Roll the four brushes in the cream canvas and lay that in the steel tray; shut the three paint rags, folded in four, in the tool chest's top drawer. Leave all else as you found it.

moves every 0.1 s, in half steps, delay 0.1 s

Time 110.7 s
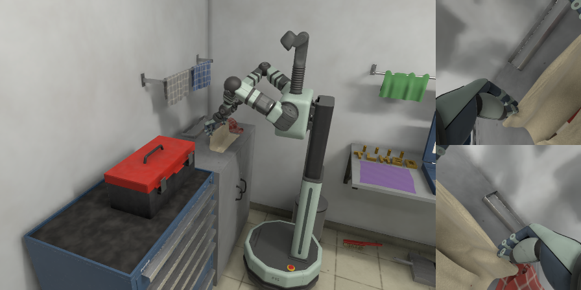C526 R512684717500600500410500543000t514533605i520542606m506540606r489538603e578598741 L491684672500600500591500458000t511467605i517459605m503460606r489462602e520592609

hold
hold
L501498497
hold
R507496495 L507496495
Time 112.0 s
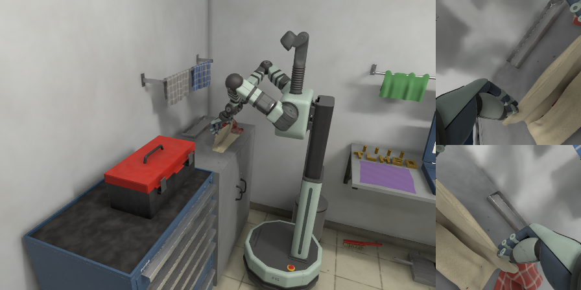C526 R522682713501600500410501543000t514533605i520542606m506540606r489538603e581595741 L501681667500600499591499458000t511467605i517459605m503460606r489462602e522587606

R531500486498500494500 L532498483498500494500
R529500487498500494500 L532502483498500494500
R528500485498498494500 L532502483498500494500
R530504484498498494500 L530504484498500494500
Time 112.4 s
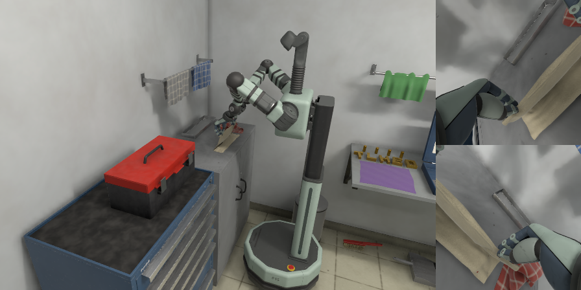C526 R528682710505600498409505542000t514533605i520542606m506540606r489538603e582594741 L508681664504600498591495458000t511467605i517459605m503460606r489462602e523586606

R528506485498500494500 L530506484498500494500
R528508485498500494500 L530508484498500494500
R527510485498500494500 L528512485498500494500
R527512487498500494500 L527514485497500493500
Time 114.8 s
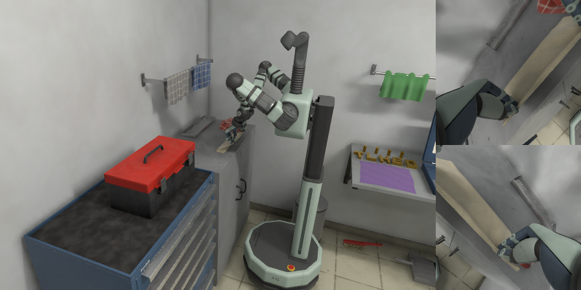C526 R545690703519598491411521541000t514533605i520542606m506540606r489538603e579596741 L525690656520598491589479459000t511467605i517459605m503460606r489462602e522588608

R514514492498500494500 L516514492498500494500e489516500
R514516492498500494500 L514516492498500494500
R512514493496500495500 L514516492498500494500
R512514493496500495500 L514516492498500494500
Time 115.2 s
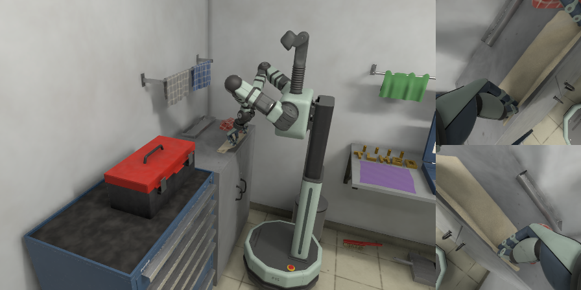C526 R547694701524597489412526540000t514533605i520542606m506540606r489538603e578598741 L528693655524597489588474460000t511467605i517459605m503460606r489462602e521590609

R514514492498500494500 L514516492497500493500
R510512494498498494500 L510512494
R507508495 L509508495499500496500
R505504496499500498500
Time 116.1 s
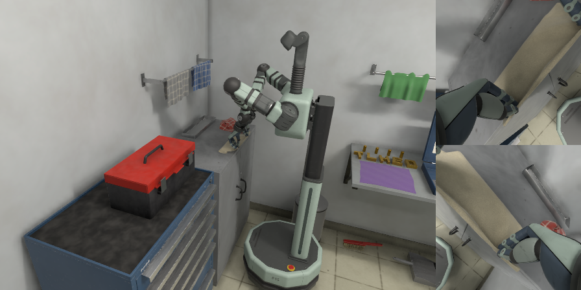C526 R550697700528595487413531539000t514534605i520542606m506540606r489538603e577601742 L531697653528595487586469460000t511467605i517459605m503460606r489462602e519593610

Rt501521491i496488495m498493496r500502500 Lt504479491i499511495m501506496r500498500
Rt499508496i498498498m497503498r499510501 Lt502493496i500499499m500496498r499490501
R504500499t499492499i499512501m498514500r499517500 L503500497t502508499i500487500m500485499r499483500
Rt499487499i500515500m499515500r500517500 Lt502514500i500483500m500483500r499483500
Rt499485500i500518500m499513500 Lt502516501i500483500m500486500r501489500
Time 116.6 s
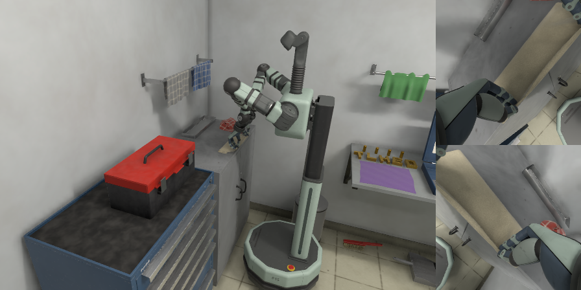C526 R550697700528595487413531539003t513531604i518546607m504547605r489550603e577601742 L531697653528595487586469460004t512468604i517452605m503451605r488450603e519593610

Rt500491500m499509500r501506499 Lt500509500i500492500r501494500
Ri500504499m499505500 Lt500503500m500498500
hold
Li500501500
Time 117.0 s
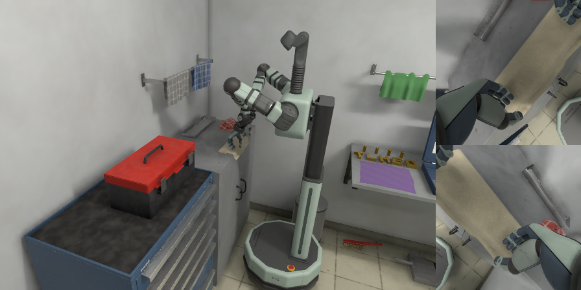C526 R550697700528595487413531539027t513520604i518560606m503559605r490559602e577601742 L531697653528595487586469460026t513480604i517441605m503441605r489442603e519594610

hold
hold
R501500497 L502500499
hold
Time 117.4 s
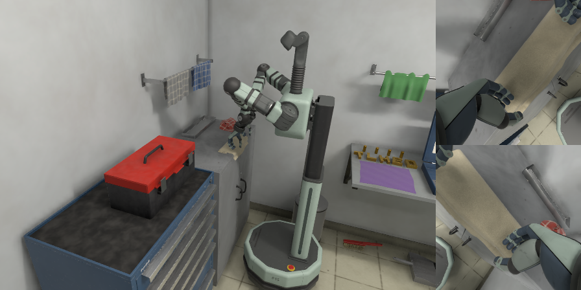C526 R550697700528595487413531539027t513519604i518559606m503559605r490559602e577601742 L531697653528595487586469460026t513480604i517442605m503442605r489441603e519594610

hold
R503500497 L503502497
R503502497
hold
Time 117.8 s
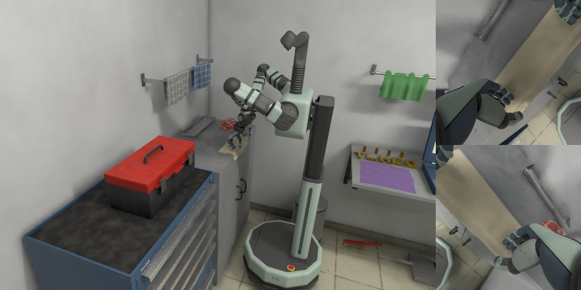C526 R550698700528595487413531539027t513519604i518559606m503559605r490559602e577601742 L531698653528595487586469460026t513480604i517442605m503442605r489441603e519594610

L504500499
hold
R504500499 L501500497
hold
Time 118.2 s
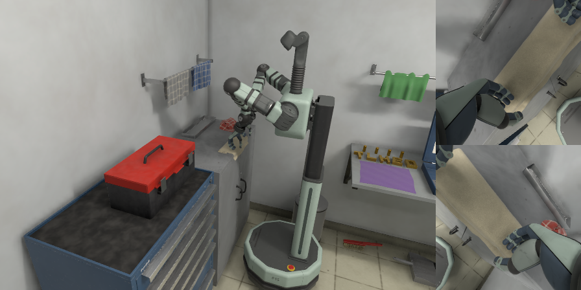C526 R550698700528595487413531539027t513519604i518559606m503559605r490559602e577601742 L532698653528595487586469460026t513480604i517442605m503442605r489441603e519594610

hold
hold
R501492497499500498500 L504492499499498498500
R499484498499498496500 L504484499499498496500
R495474498498498494500 L500476500498498494500
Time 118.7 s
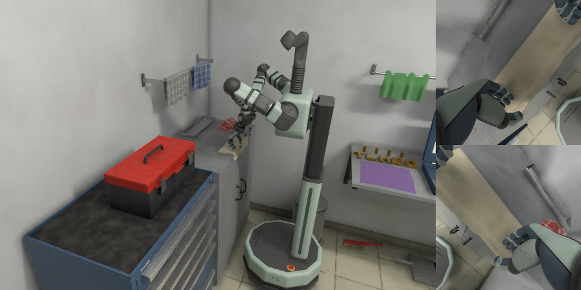C526 R551697700529595487414532539027t513519604i518559606m503559605r490559602e577601742 L532697653529595487586468461026t513480604i517442605m503442605r489441603e519594610

R493470498498498494500 L495472504498498494500
R487470501498498494500 L488470507499498496500
R482472503 L485472510499500496500
R478478504 L480480514500500500500
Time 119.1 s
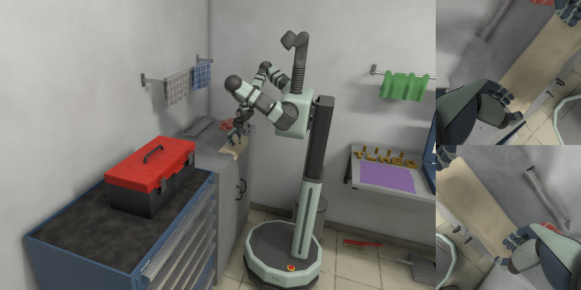C526 R548691700533593486414536537027t513519604i518559606m503559605r490559602e580597742 L530691655533593486586464463026t513480604i517442605m503442605r489441603e520590607

R476484505501500502500 L476486516501500504500
R472490506502500506500 L473492515502500506500
R471496507505500509500 L473496515503500507500
R470498505506500510500 L472498515504500509500
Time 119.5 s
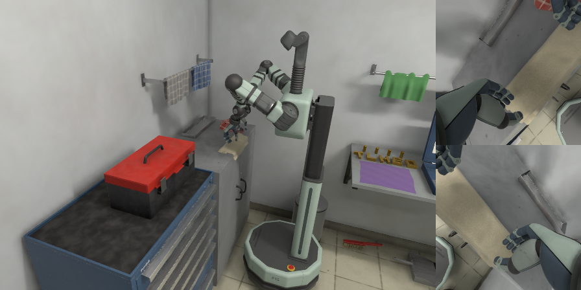C526 R541688702530595487413533538027t513519604i518559606m503559605r490559602e580595741 L523688659530595487587467462026t513480604i517442605m503442605r489441603e521589607

R472500505504500511500e491510499 L474500516504500509500
R476500505504500509500e494512502 L479500512504500509500
R484498504502500506500 L485500510
R492498501 L493498503501500504500
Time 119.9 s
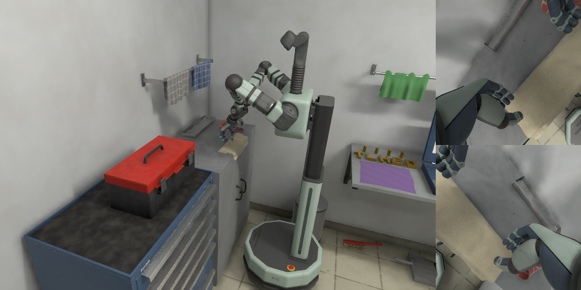C526 R536689704524596489412527538027t513519604i518559606m503559605r490559602e579596741 L519689662524596489588473462026t513480604i517442605m503442605r489441603e521589609

L499498498
hold
hold
R501504497502500506500t500497500i500503500m500504500r500504500 L500504500504500505500t500503500i500496500m500496500r500496500
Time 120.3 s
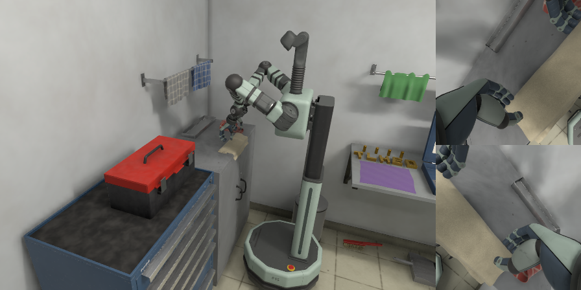C526 R535689704524597490411526538027t513519604i518559606m503559605r490559602e579596741 L518689662524597489589474461026t513480604i517442605m503442605r489441603e522589609

R501510497506500510500t500493500i500507500m500507500r500507500 L501510502506500510500t500507500i500492500m500492500r500492500
R499516498508502516500t500490500i500510500m500510500r500510500 L500518504508500516500t500510500i500490500m500490500r500489500
R499522498510502520500t500489500i500511500m500511500r500511500 L498522505508500521500t500511500i500489500m500489500r500489500e499522526
R500524500511500522500t500489500i500511500m500511500r500511500 L498522505509502522500t500512500i500489500m500489500r500489500e501524530
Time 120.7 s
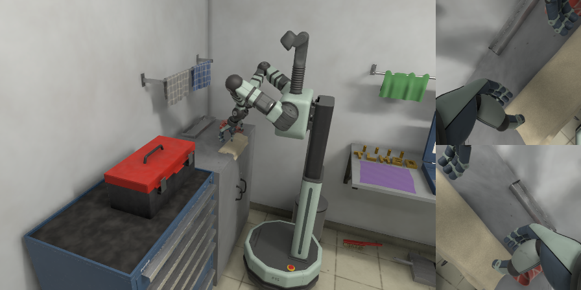C526 R535692704513599495409514540046t513510604i518569606m503569606r490569602e576598739 L517692664513599494591486460045t513490605i517431605m503431605r489430603e522592613

R497522499508500521500t500490500i500510500m500510500r500510500 L500522504510502520500t500511500i500490500m500490500r500490499
R499520498507500517500t500493500 L499522503508500516500t500507500
R501518497504500511500 L500520500506500510500
R501516497502500506500 L500516500r500499500
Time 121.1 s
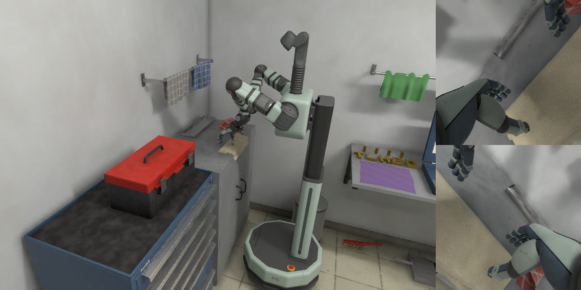C526 R534696704501600499408502540065t513501604i518578606m503578606r490578602e572602738 L516697665501600500591499459065t513499605i518422605m503422605r489421602e522595618

R501516497 L501516497
R501516497 L501516497
R501514497 L501514497
R501512497 L503514497
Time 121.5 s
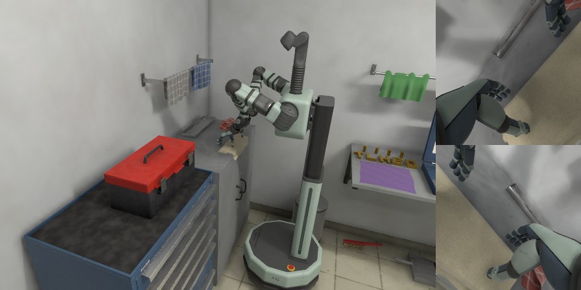C526 R534700704500600500408500540066t513500604i518579606m503579606r490579602e570605738 L516700665500600500591500459066t513500605i518421605m503421605r489421602e522598620

R503512497 L504512499
R503510497 L502510499
R501508497 L501510497
R501506497 L501508497
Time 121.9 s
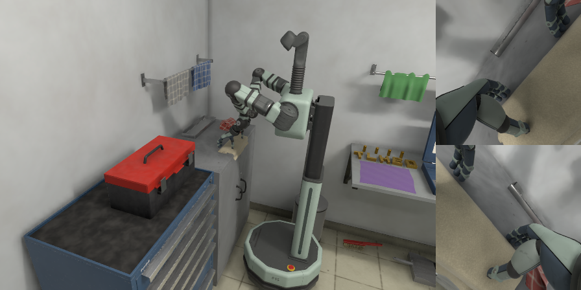C526 R534703704500600500408500540066t513500604i518579606m503579606r490579602e569607738 L516703665500600500591500459066t513500605i518421605m503421605r489421602e522601621

R501504497 L501504497
R501502497
hold
hold
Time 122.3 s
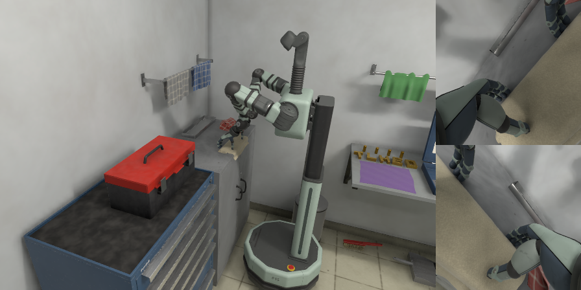C526 R534704704500600500408500540066t513500604i518579606m503579606r490579602e569608738 L516704665500600500591500459066t513500605i518421605m503421605r489421602e521601621

Rt500503500m500499500r500498500 Lt500498500i500502500m500502500r500502500
Rt500506500i500497500m500495500r500494500 Lt500495500i500506500m500505500r500506500
Rt500509500i500493500m500492500r500491500 Lt500492500i500509500m500508500r500509500
Rt500511500i500490500m500489500r500490500 Lt500490500i500510500m500510500r500510500
Rt500511500i500490500m500489500r500489500 Lt500489500i500511500m500511500r500511500
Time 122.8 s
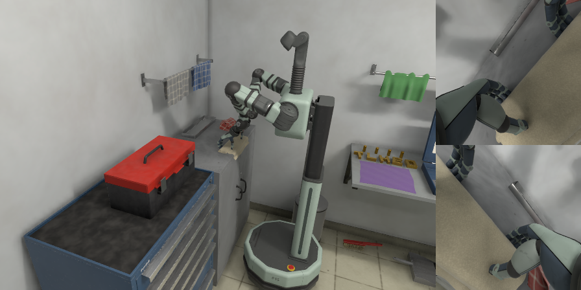C526 R534704704500600500408500540054t513507604i518574606m503573606r490572602e569608738 L516704665500600500591500459053t513494605i517429605m503428605r489428602e521601621

Rt500511500i500490500m500489500r500489500 Lt500489500i500511500m500511500r500511500
Rt500499500i500489500m500502500r500501500 Lt500501500i500512500m500512500r500511500
Ri500494500 Lt500499500i500501500m500501500r500505500
Ri500494500 Lt500493499i500503499m500502499r500505500
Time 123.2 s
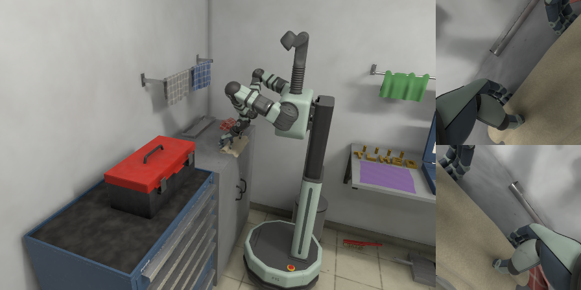C526 R534704704500600500408500540038t513513605i518561606m503566606r490565602e569608738 L516704665500600500591500459034t513488605i518441605m503441606r489441602e521601621

Rt500504499i500498499m500495499r500499500 Lt500488498i500503499
Rt500510499i500496499m500492499r500499500
Rt500512499i500496499 Lt500493499i500504500m500503500r500503500
Rr500499500 Lt500495500r500503500
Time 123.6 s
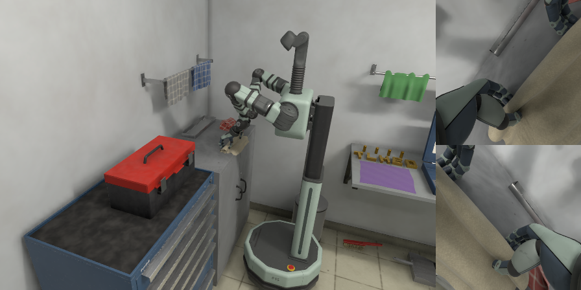C526 R534704704500600500408500540030t513517604i518557605m503562605r490567602e569608738 L516704665500600500591500459022t513478603i518443605m503442605r489445602e521601621

Rt501506499i500496499m500497499 Li500503500m500503500
Rt500505499i500496499m500497499 Lt500496499i500504499m500503499r500503500
Rm500497500r500499500 Lt501495499i500505499m500503500r500504500
Rt500502500i500498500 Lr500502499
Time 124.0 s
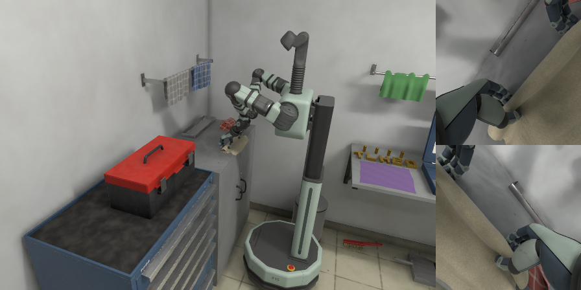C526 R534704704500600500408500540022t513522603i518554604m503559604r490566602e569608738 L516704665500600500591500459019t513477604i518445605m503445605r489447602e521601621

L501502497r500502499
Rt500502500i500497500m500499500r500499500 Lt500494499m500503499
Rt500503500i500496499m500498500 Li500505499
R501500497 Lt501493499
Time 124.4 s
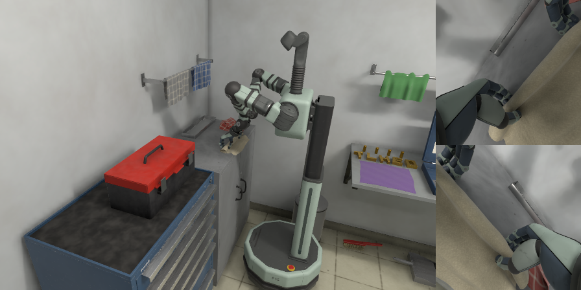C526 R534704704500600500408500540021t513523604i518554605m503558604r490565602e569608738 L516704665500600500591500459019t512478604i518446605m503446605r489448602e521601621

Rr500499500
Rt500504499i500496499m500499500
hold
Rr500499500 Lt501493499
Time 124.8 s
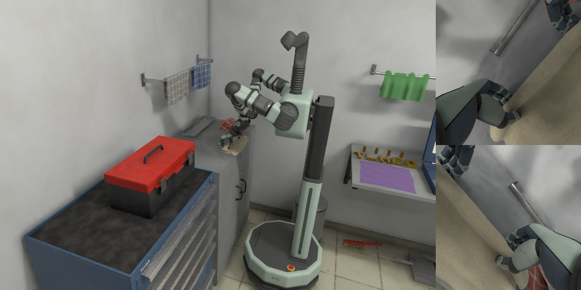C526 R534704704500600500409500540020t513523604i518553605m503556605r490564602e569608738 L516704665500600500591500459019t512478604i518446605m503446605r489448602e521601621

Lt501494499r501500500
Lt501495499i500503500m501502500
Rr500499500 Lt501496499
hold
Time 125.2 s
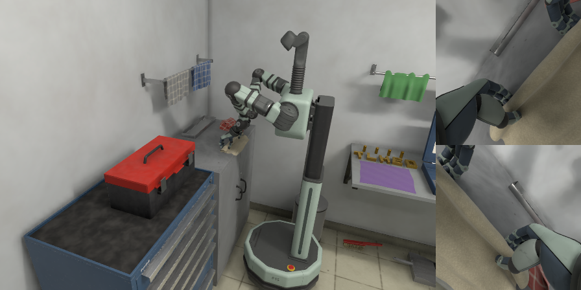C526 R534704704500600500409500540020t513523604i518553605m503556604r490563602e569608738 L516704665500600500591500459019t512478604i518446605m503446605r490448602e521601621

Lt501497500m500502500
Rr500499500 L504502499t501497500i500502500
Lt501497500
hold
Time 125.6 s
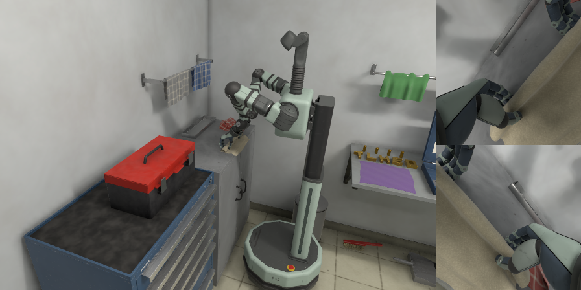C526 R534704704500600500409500540019t513523603i518553605m503556604r490562602e569608738 L516704665500600500591500459020t512479605i518446606m504446606r490448602e521601621

Rr500499500 Lr500499500
hold
hold
Rr500499500
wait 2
Rr500499500
hold
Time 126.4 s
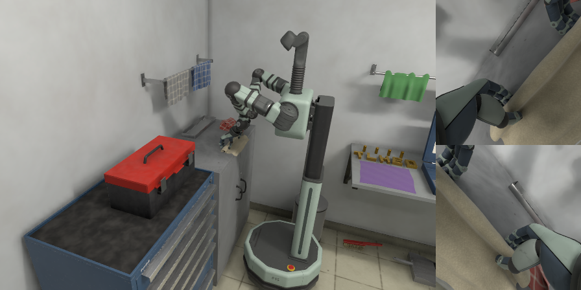C526 R534704704500600500409500540019t513523603i518553605m503556604r490560602e569608738 L516704665500600500591500459021t512479605i518446606m504446606r490447602e521602621

Lt501497499
R501500497m500499500r500499500
hold
hold
Rr500499500
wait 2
Rr500499500
hold
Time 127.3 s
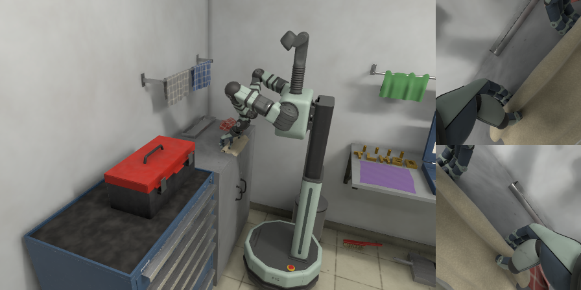C526 R534704704500600500409500540018t512523603i518553605m503555604r490558602e569608738 L516704665500600500591500459021t512480604i518446606m504446606r490447602e521602621

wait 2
Rr500499500
hold
Ri500496499
hold
Lt501493499i499504499m500503499
Lt501489498i499506498m500504499
Rt501504499
Li500506498
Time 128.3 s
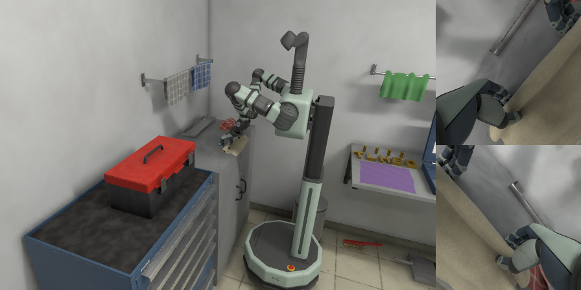C526 R534704704500600500409500540019t512523604i518553605m503555604r490557602e569608738 L516704665500600500591500459019t512479604i517446606m503447606r490447602e521602621

hold
hold
hold
hold
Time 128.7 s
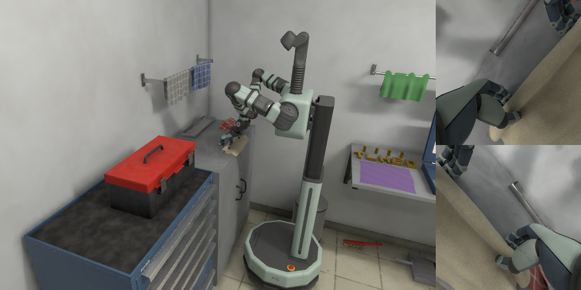C526 R534704704500600500409500540019t513523603i518553605m503555604r490557602e569608738 L516704665500600500591500459019t512479604i518447605m503447606r490447602e521602621

R501498497499500498500 L500498500499500498500
R499494498499500496500 L500494500499500496500
R497490499497500493500 L498490501498500494500
R496488500496500491500 L496488500495500491500
R494488502496500489500t500504500 L494490500493500488500
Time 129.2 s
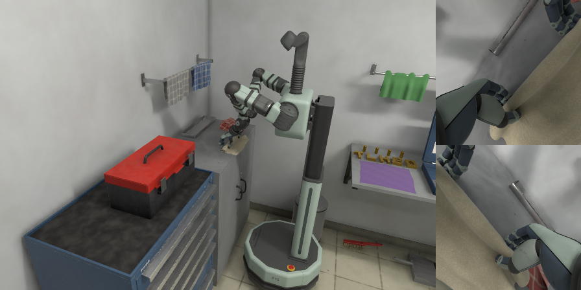C526 R533703704504600498409505540017t513524603i518551604m503555604r490557602e571606739 L515703665504600499591496459013t512474604i518449605m503449605r490447602e521600619

R493490503494500485500t500503500i499497500m500499500r500499500 L494490502494500485500t501495499
R488492502493500481500t500503500 L493490503493500483500m500501499
R486492503491500482500t500504499i500497500m500498500 L489492504493500481500i500503499
R486492503490500480500i500496499m500498500 L488494502492498479500m500501500
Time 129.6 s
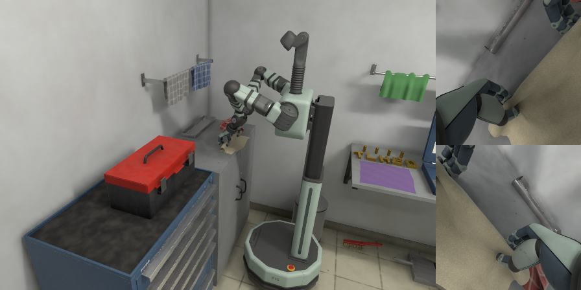C526 R532701705514599494410515540013t513526603i517550605m503554604r490556602e573604740 L514701666514599494590485460008t513471603i518450604m504450605r490447602e520599616

R487494505489500478500t500504499r500499500e501504502 L488496502489498478500m500501500
R486494503489498478500t500504499i500495499e495506498 L489496504489500478500t500498500i500502500
R487496505492498479500m500499500e492504495 L489496504492500479500
R486496503492498479500 L489496504492500479500i500502500m500501500
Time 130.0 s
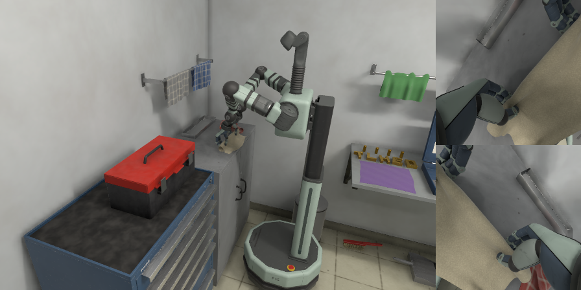C526 R529700706529595487413532538011t513527603i518550605m503553604r490555602e573604740 L512700667529595487587468462004t513469603i518452604m504451604r490447602e518599614

R488496502490500480500t500504499m500499500 L488498502489500478500i500503500
R488498502490500480500r500499500 L488498502489500478500t500501500i500502500
R489500504491498478500t500505499 L489500504492498479500i500501500
R489502504491498478500 L491502504492498479500t500501501
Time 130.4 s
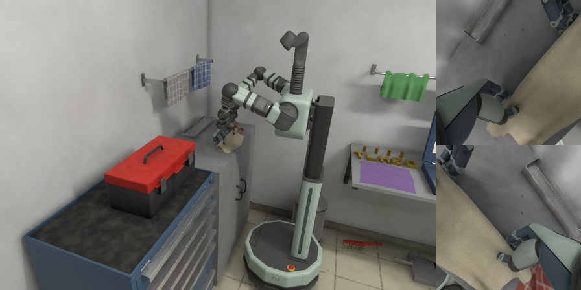C526 R526699707544588481419548535010t513528603i518549605m503552604r490555602e571605738 L509700668544588481580452465004t513469603i518452605m504452604r490447602e518602615

R488504502492500479500i499495498m500499500 L490504502489500478500t500502501m500500501
R491504504492500479500 L490504502489500478500i499500500
R493504503491498478500 L492506501490498480500
R491504504489498478500 L492504501490498480500
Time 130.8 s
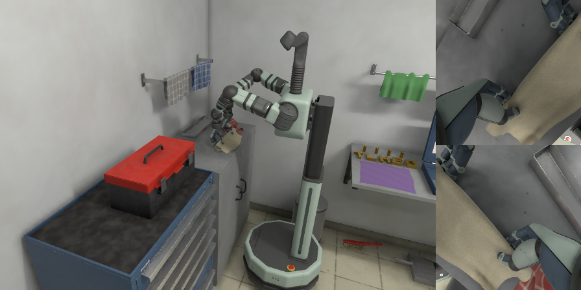C526 R524700708558578476428563531008t513529603i517548605m503551604r490554602e565607733 L507700669558578475571437469006t513471604i518452605m504452605r490447602e519606620

R491502504490498480500 L492504501492498479500
R494502500494500485500 L494502502493500483500i501500500
R496502500496500489500 L496502501495500487500
Lt500501500
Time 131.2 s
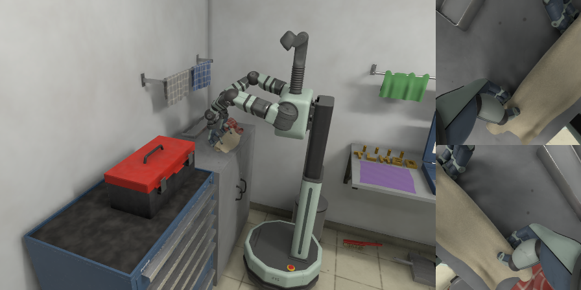C526 R522701709569567471438574525008t513529603i517548605m503551604r490554602e559610727 L506701669569567471561425474007t513472604i517452605m504452605r490447602e521613626

hold
hold
hold
R501498497
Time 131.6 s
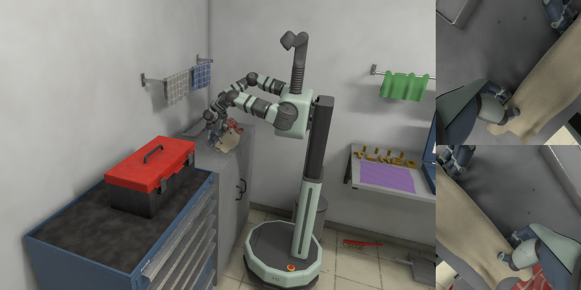C526 R522701709570565471440576525008t513529603i517548605m503551604r490554602e558611725 L505701670571564471559423475008t513473604i518452605m504452605r490447602e522614628

hold
R499500498 L501500497501500502500
R497502499502500506500 L497504499502500506500
R497504499 L497504499502500506500
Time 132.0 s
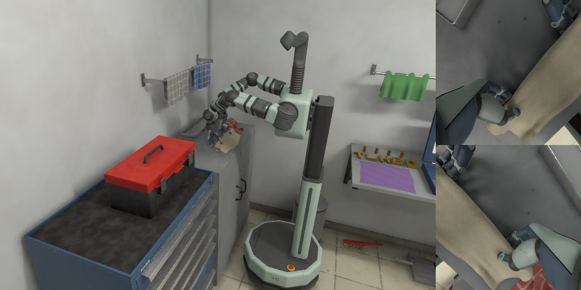C526 R521701709570565471440576525008t513529603i517548605m503551604r490554602e558611725 L505701670570565471560424475008t513473604i518452605m504452605r490447602e522614628

R500502500501500504500 L499502498501500504500
hold
Ri500496499
hold
